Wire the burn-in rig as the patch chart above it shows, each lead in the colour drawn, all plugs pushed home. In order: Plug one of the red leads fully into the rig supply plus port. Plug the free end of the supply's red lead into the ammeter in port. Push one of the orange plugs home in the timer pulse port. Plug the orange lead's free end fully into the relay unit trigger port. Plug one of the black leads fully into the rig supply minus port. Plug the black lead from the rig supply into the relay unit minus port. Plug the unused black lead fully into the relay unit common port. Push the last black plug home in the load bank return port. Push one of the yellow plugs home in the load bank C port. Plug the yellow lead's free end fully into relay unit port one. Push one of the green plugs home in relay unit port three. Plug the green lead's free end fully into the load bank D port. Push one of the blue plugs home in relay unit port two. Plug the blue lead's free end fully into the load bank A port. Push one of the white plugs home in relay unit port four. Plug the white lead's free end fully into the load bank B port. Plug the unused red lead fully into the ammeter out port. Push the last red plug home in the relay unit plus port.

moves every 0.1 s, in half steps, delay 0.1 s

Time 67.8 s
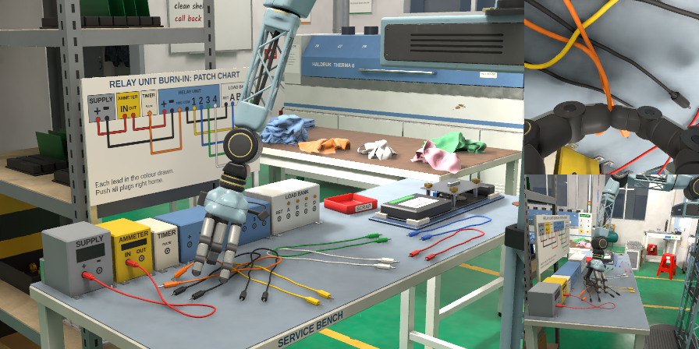C512 R471631627471594484512487401000t500488657i530594677m500506660r470594677e534459647

hold
Rr500501500
hold
hold
R502502505500514500500
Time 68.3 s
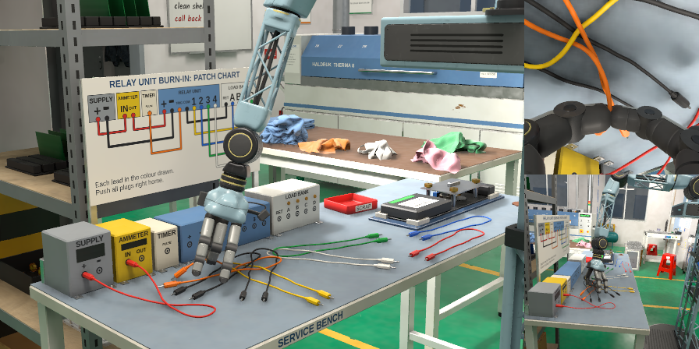C512 R471631626471594484512487402000t500488657i530595676m500506660r470595677e534459647

R501506512501532498500
R501512513501552498500t500506497m500490494
R500516515502562501500t500507496m500488493e437488435
R502522514502552501500t500508496m500487492
R501528512503534499500t500509495m500485491
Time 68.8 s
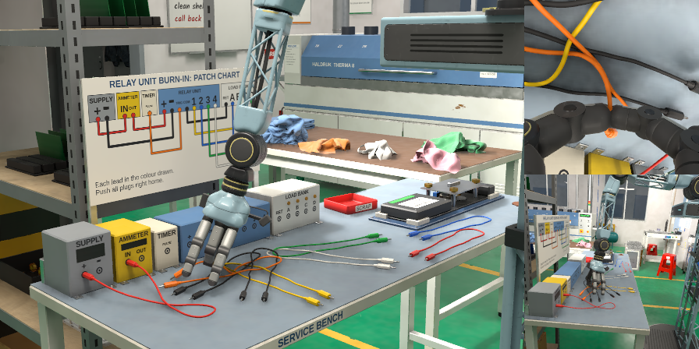C512 R471633629467594494481487403000t500488657i530595676m500506660r470595677e525457638

R502524505501516498500t500510494m500483489
R500516500r500500499
Rt500505496i500504498m500490492r500508496
Rt500495499i500512494m500504498r500520489
R501506498504500500500t500489501i500522486m500514500r500527483
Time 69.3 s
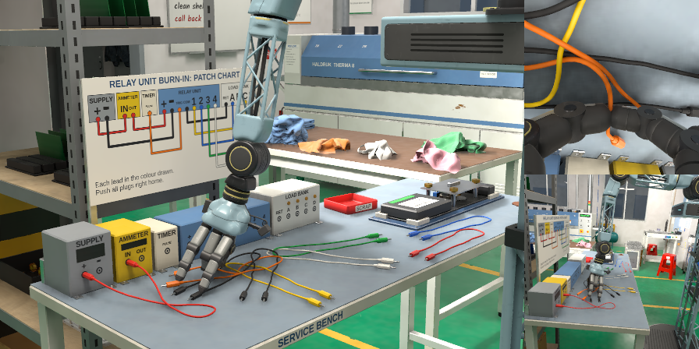C512 R471637631467594498466486407000t500488657i530598674m500506660r470596676e522460636

Rt500488501i500515491m500516501r500521485
R500500500t500490501i500514489m500513501r500510492
Rt500495500i500510492m500505500r500505496
Rt500499500i500507494
R500498500m500499500
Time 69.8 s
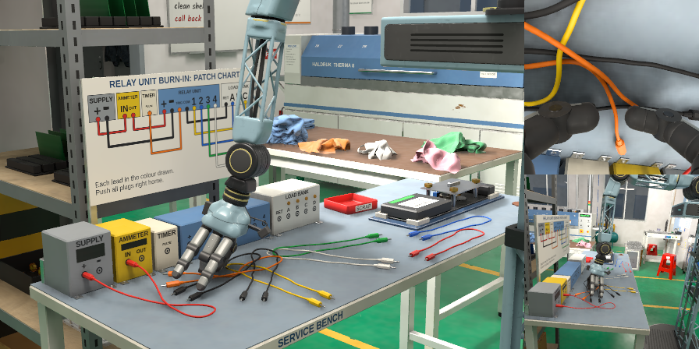C512 R471638631467594500466488407023t500476658i530622659m500523660r470623658e520461633

R500492500i500499500r500502498
R500484500i500501499
R495468502i500503497
R486456507
R462454516
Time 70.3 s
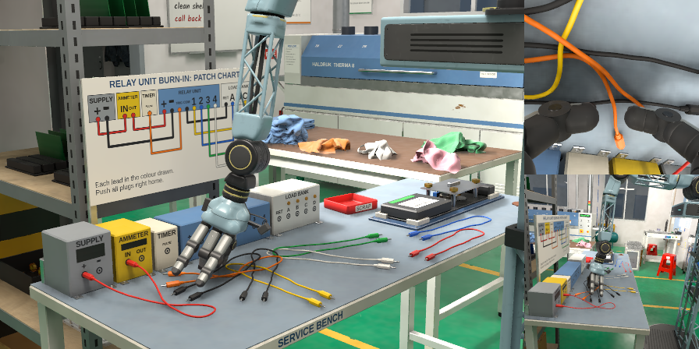C512 R471635631467594500466488407022t500476658i530622659m500522660r470623659e520458633

R446464522
R446478522
R464488517
R483496508
hold
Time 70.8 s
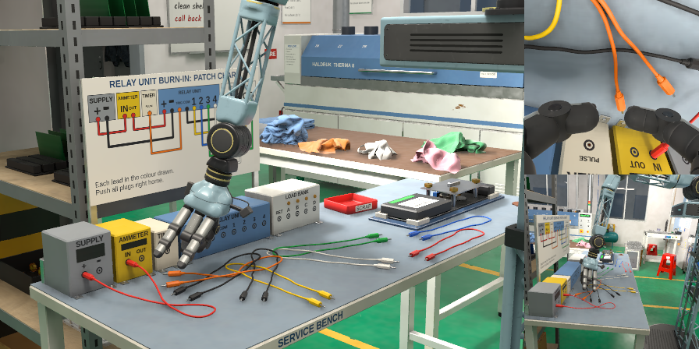C512 R461627635467595500466488407022t500476658i530622659m500522660r470623659e520453632

hold
hold
R489512495500488500500
R478524490500478500500t500501500i500502498m500498500r500502498
R472540490500470500500
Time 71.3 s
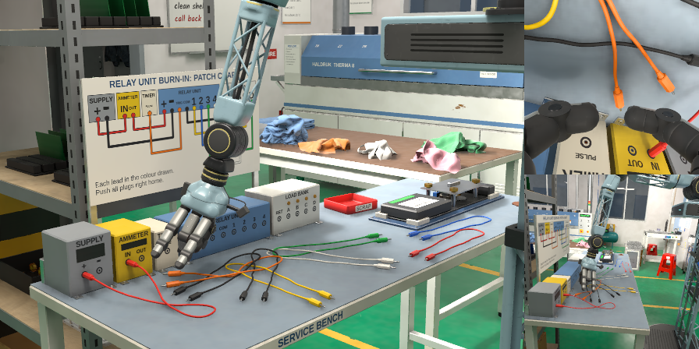C512 R458629635467595498471488405022t500476658i530622659m500522660r470623659e520454633

R472548490499468502500t500505498i500500499m500492497r500499500
R482548492499478502500t500502500i500503497m500498500r500503498
R491538496t500503499i500502498m500495498r500502498
R496526498t500499501i500505495m500502502r500505495
R500518500t500500501i500503497m500502501r500505496
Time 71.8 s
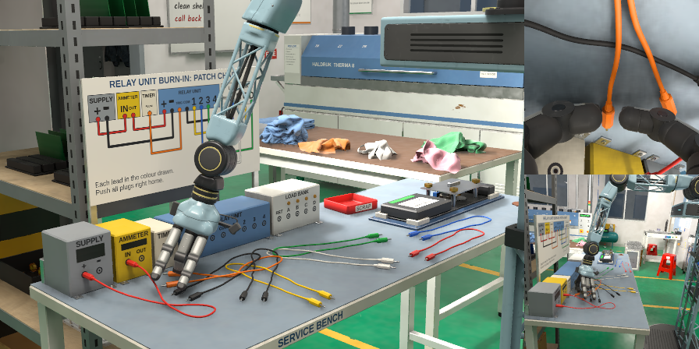C512 R453639633468594492488488402013t500480657i530620662m500516659r470621661e523468638

R502510501i500503497r500503497
Ri500503497r500504496
Rt500499501i500506494r500502498
hold
hold
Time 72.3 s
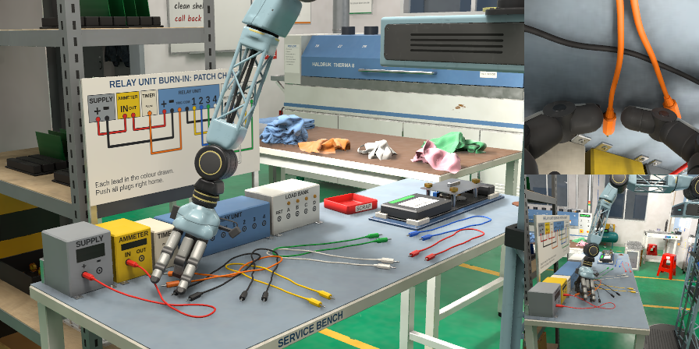C512 R453641633468594493488488402015t500480657i530618663m500519660r470625657e523470638

hold
Rt500500501m500499500
Rt500504501m500495500
hold
R501504498t500504501m500495500
Rt500503501m500495500
Rt500500501m500499500
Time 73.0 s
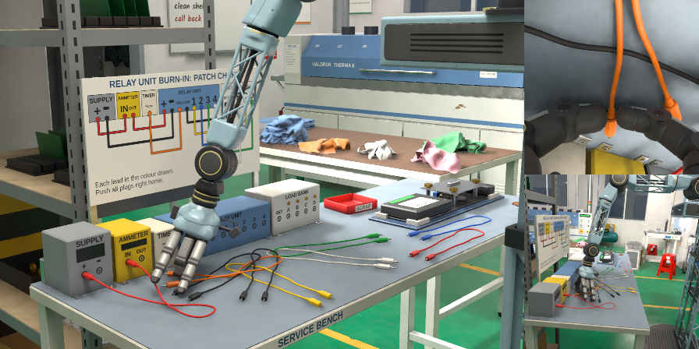C512 R453641633468594493487488402006t500484657i530619662m500514660r470625657e523471638

Rt500500499i500505496m500496497r500497502
Rt500501499i500503498m500495497r500494505
Rt500503499i500500499m500493497r500493506
R501500498t500504499i500498502m500492497
Ri500495504m500492496r500493505
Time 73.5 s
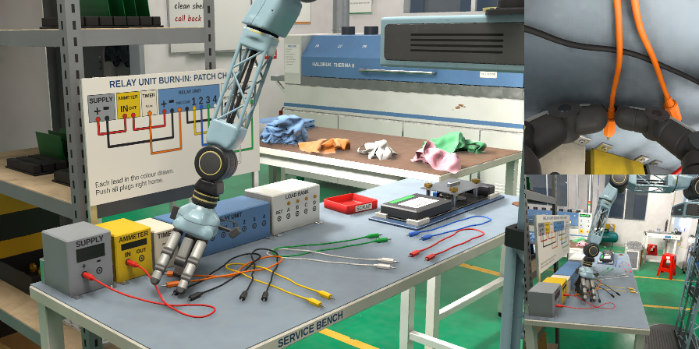C512 R453641633468594493487488402005t500484657i530619661m500513660r470619662e523471638

R501494498t500505498i500492506m500491495r500493505
R501484498498500499500t500506497i500495504m500490494r500493505
R500472500493500501500i500496503r500494504
R501464503486500502500t500507496i500495504m500489494r500492505
R502462505484500502500t500506497i500494504m500490495r500492505
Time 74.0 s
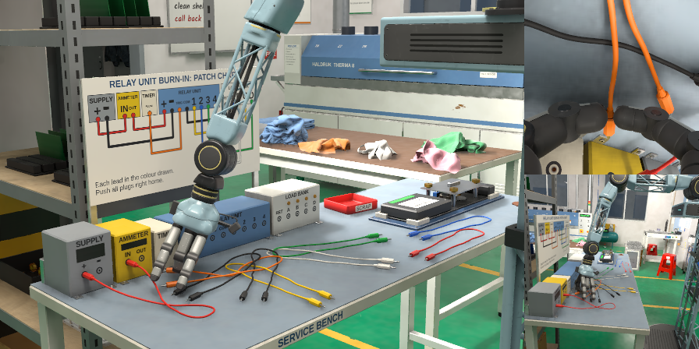C512 R453637632468594490487485402005t500484658i530613667m500512660r470609668e525469640

R501466503486500502500t500508496m500488494r500492505
R496476498t500507497m500490495r500492504
R499488497t500506497i500496502m500491496r500494503
R498494499i500495503m500491495r500495502
Ri500495503r500496502
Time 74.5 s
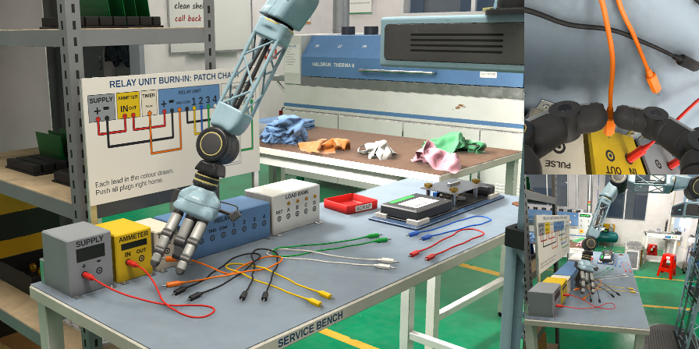C512 R453631633467593483488478403004t500484658i530605671m500512660r470598675e535468649

Ri500495502
hold
hold
R504490500498506499500i500495502
R510478498498518499500
R518474495494536499500
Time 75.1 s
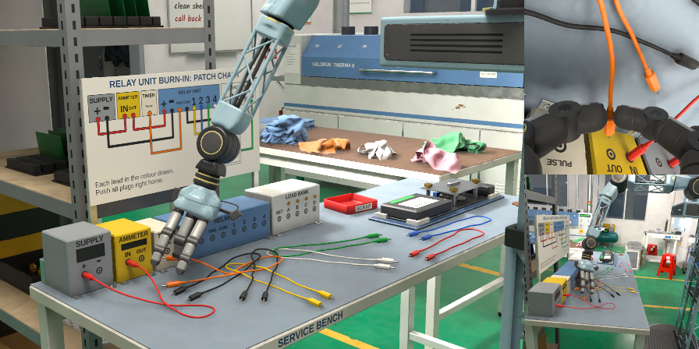C512 R454630633466593483485477404004t500484658i530597675m500512660r470595676e535467649

R526478492491550500500t500507496m500489494
R526492500488558501500t500508495m500487492
R514502513488560503500t500509494m500486491
R499516517488554503500t500510494m500484490
R487518520492544503500t500511493m500482489
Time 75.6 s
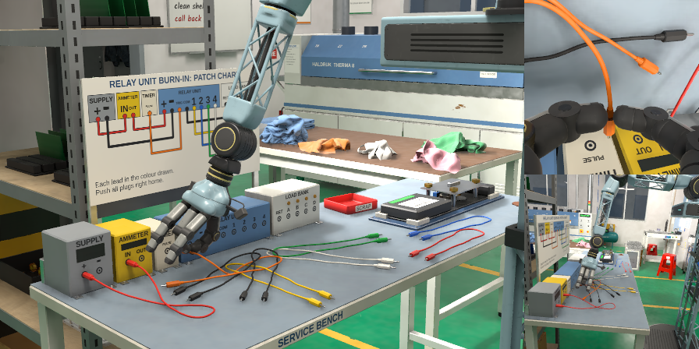C512 R458627633459591492445468423004t500484658i530595676m500512660r470595676e532458646

R486516516497528501500t500512492m500481488
R490510509
R497504503
Rt500511493m500484490r500499500
Rt500507495i500498501m500489493
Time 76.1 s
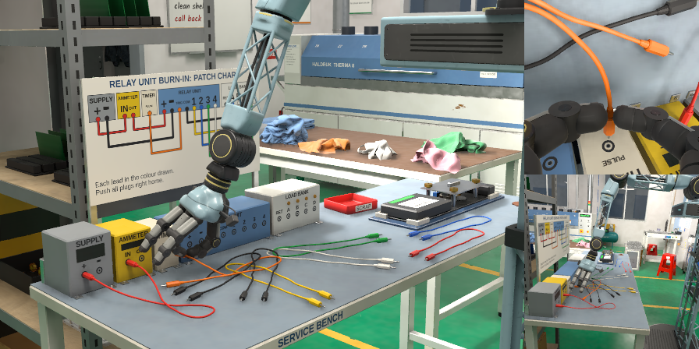C512 R456630636457590497433466434004t500484659i530595676m500511660r470595676e530461644

Rt500506496m500491495
Ri500499500
hold
R500500500499502502500i500501500
hold
R502500501500500500500
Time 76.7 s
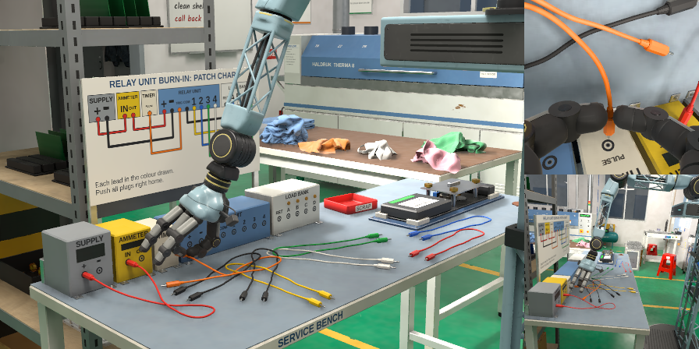C512 R456630636457590497433466434004t500484659i530594676m500512660r470594676e530461644

hold
R499498502
R496498505
R491498511
R488498512
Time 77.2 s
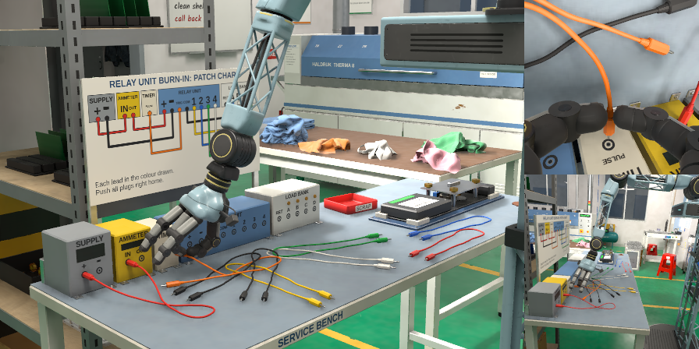C512 R455630637457590497433466434004t500484659i530594677m500512660r470594676e530461644

R488498512
R490502509
R490504509
R490504507
R492500508
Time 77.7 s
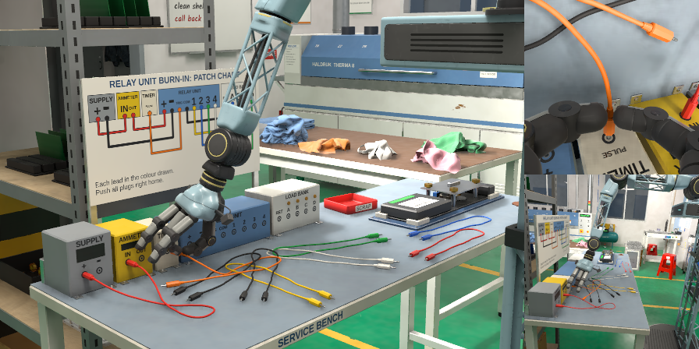C512 R452630639457590497433466434004t500484659i530594677m500512660r470594676e530463644

R495498507502502501500
R494498508r500501500
Rt500508495m500489493
R496500505t500509495m500487492
Rt500510494m500485491
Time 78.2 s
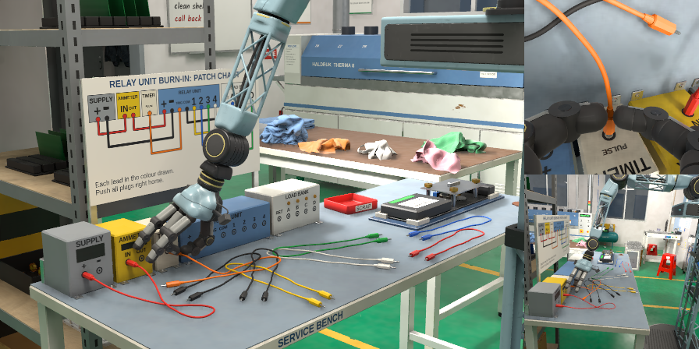C512 R451630640457590498433466434004t500484658i530594677m500512660r470595676e529463644

Rt500511493m500483489
Rt500512492m500482488
hold
R497500503
R497502503
R493502506
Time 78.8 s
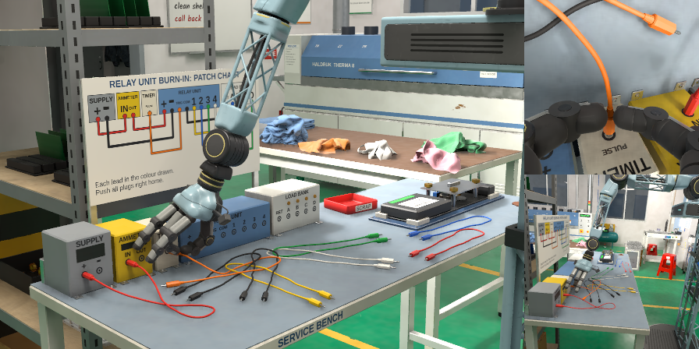C512 R451630640457590498433466434004t500484658i530594677m500512660r470595676e529463644

R492502508
R492500508
hold
hold
hold
R497500501t500508496m500488494
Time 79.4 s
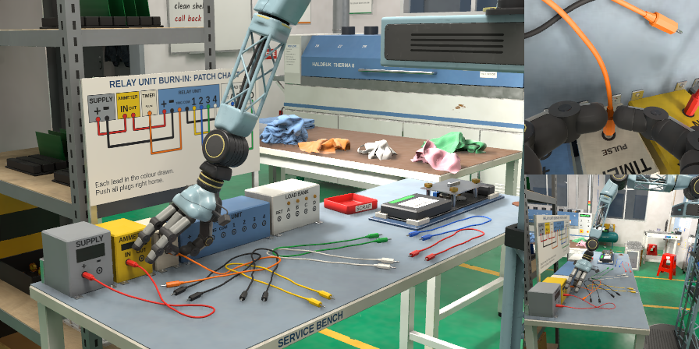C512 R451630641457590498433466434004t500484658i530594677m500512660r470595676e530464644

R500500500t500501499m500498499
R501500498497496501500t500499500m500501500
R501500498497488503500
R502500501498482504500t500498500m500502500
R501498503500482504500t500498500m500502500
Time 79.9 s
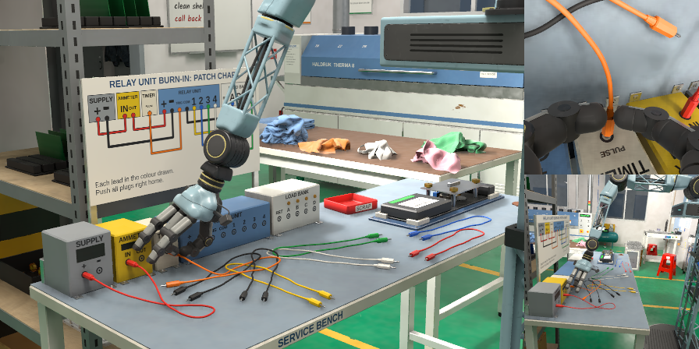C512 R451631640456589494437464431006t500483658i530594677m500512660r470595676e532465647

R500498500498488504500t500495500m500504500
Rt500495500i500514493m500506500r500514493
Rt500497500i500517491r500519489
R500500500500500500500i500517490m500503500r500522486
Rt500501500i500514490r500515490
